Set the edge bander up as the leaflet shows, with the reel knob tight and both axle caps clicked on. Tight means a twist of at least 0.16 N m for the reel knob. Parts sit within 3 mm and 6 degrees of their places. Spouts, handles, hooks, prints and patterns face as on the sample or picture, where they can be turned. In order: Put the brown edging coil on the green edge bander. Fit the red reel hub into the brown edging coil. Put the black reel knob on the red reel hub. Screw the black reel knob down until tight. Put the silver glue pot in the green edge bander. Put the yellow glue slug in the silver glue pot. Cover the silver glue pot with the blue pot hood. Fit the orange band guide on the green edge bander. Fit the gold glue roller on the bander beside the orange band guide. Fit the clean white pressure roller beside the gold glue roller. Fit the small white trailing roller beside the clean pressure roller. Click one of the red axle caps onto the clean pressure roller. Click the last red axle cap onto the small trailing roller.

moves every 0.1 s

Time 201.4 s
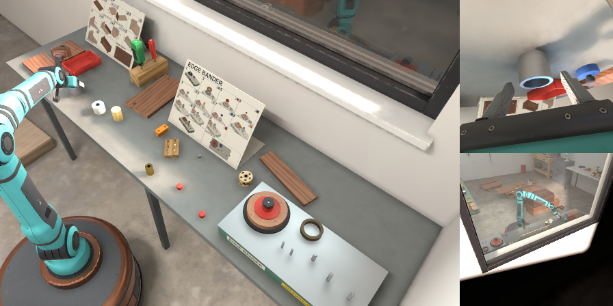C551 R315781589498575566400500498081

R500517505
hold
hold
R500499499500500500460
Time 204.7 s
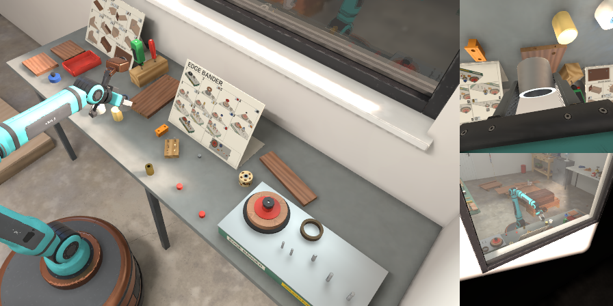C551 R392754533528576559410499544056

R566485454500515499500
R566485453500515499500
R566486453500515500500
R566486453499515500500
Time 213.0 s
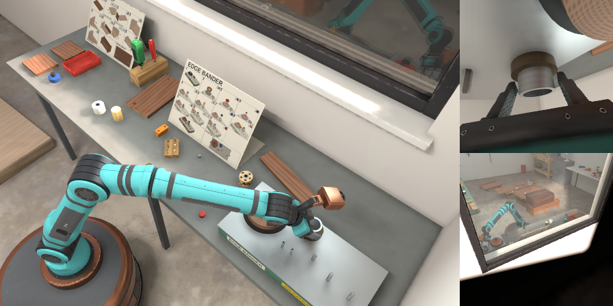C551 R575769395565575513480500598070

R494487499
R489475500
R477464507
R466460518500499500500
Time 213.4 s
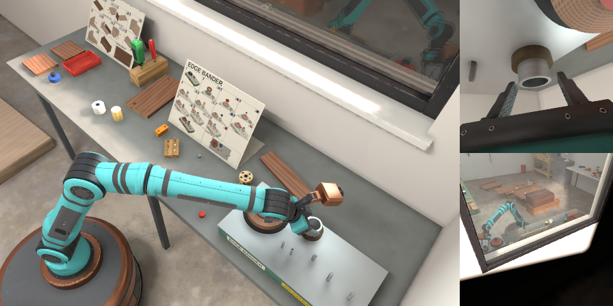C551 R571763396565575513480500598070

R455465531500498500500
R448469540500497500500
R443475545500496500500
R441479547500495501497
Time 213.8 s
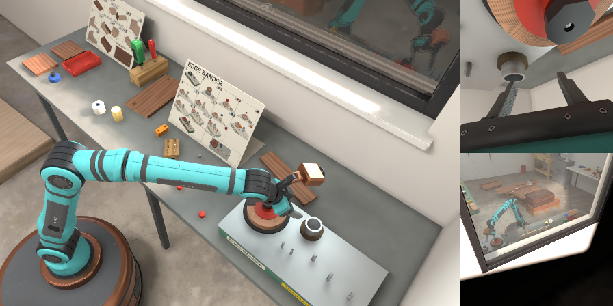C551 R556753408564575515477500597070

R440482547500495501500
R440484548500495501500
R439486547500495501500
R439487548500495501500
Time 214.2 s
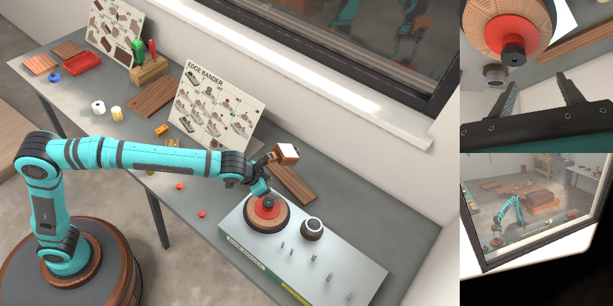C551 R538749423563576518472500596067

R438489547500495501500
R438491547500495501500
R437493547500495501500
R437495546500494502500
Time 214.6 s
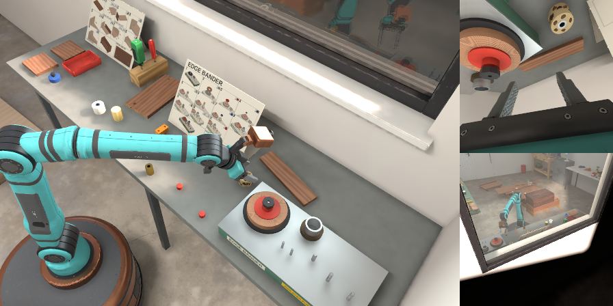C551 R522747436562576521468501595067

R436497547500494502500
R436499546500493502500
R436500546500493501500
R436501546500493501500
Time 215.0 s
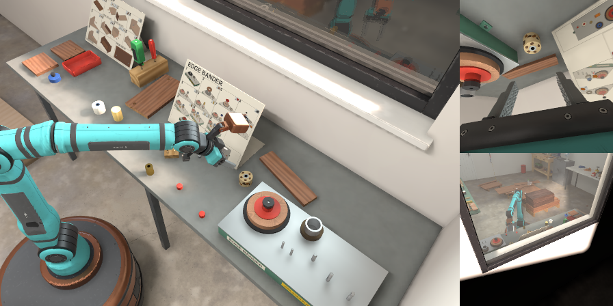C551 R503747451559577524461500592067

R436502546500493501500
R436503546500492501500
R435505545500491501500
R435506545500491501500
